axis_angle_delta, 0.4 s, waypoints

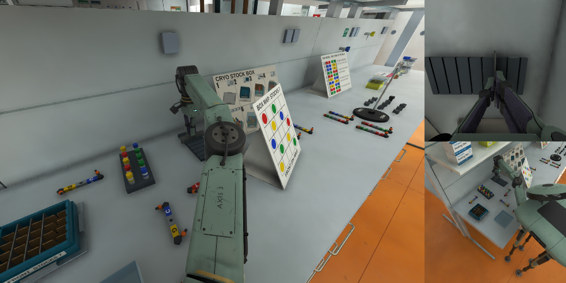R 882 -181 48, 0 0 -100, 97 23 0, 1. Base. Camera 238 -32 453, 76 -30 -57, -36 -93 0

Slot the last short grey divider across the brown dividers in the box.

position: -1.4 2.1 5.5; rotation: -0.02 -0.07 -1.00 5.5; gripper: 0.0
base: 0.0 0.0 0.0
